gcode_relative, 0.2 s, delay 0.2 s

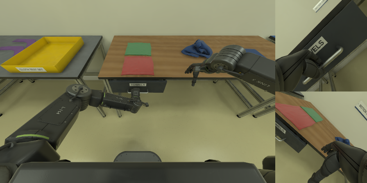R 505 -291 915, 0 0 -100, 100 0 0, 81, tips 13 -10 103, 18 89 104, 3 90 105, -11 90 102, -24 88 86. L 575 0 679, 50 0 -86, -86 2 -50, 0, tips 13 -37 103, 18 -48 105, 3 -47 104, -10 -51 102, -23 -52 92. Base. Head 0 52. Camera 131 -1 1269, 62 0 -79, 0 -100 0

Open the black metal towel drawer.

T2 G91 G1 X-5.0 Y0.9 Z0.0
